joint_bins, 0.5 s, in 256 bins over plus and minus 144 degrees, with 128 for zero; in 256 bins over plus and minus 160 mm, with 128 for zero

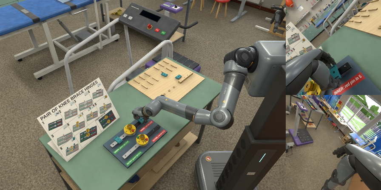R joints 86 79 -53 120 -102 99 -102, 471 -153 476, 0 -1 -100, 94 -34 0, 96, tips 17 -13 122, 29 106 123, 6 107 125, -18 107 121. L joints -53 20 43 103 54 -41 -6, 71 679 61, 0 1 -100, -70 -71 -1, 43, tips 16 -17 123, 26 -76 125, 6 -76 124, -13 -42 57. Torso joints 769. Base. Camera -823 680 1142, 72 -1 -70, -1 -100 0

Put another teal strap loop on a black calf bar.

128 128 128 128 128 128 128 255 128 128 128 128 128 128 128 128 128 128 128 128 128 128 128 127 128 128 128 75 128 132 129 128 125 129 128 125 129 128 128 128 128 128 128 128
